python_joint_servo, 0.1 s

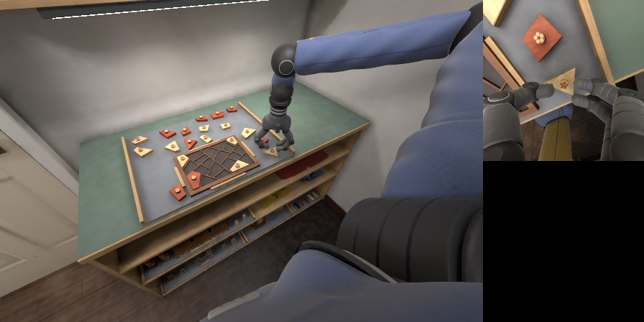R joints 127 69 -133 124 -77 5 -97, 575 -473 879, 0 -1 -100, -53 -85 0, 29, tips 0 -26 159, 15 25 160, -15 25 160. Torso joints 618. Base. Camera 123 -49 1434, 59 -35 -73, -51 -86 0
arm.servo_j([2.213, 1.206, -2.325, 2.165, -1.336, 0.085, -1.700])
arm.gripper.move(0.029)
arm.move_thumb(0.000, -0.026, 0.159)
arm.move_index(0.015, 0.025, 0.160)
arm.move_middle(-0.015, 0.025, 0.160)
torso.move(0.618)
base.move(0.000, 0.000, 0.000)

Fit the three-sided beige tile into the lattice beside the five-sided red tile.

arm.servo_j([2.187, 1.203, -2.327, 2.158, -1.317, 0.067, -1.704])
arm.gripper.move(0.018)
arm.move_thumb(0.000, -0.020, 0.159)
arm.move_index(0.015, 0.020, 0.160)
arm.move_middle(-0.015, 0.020, 0.160)
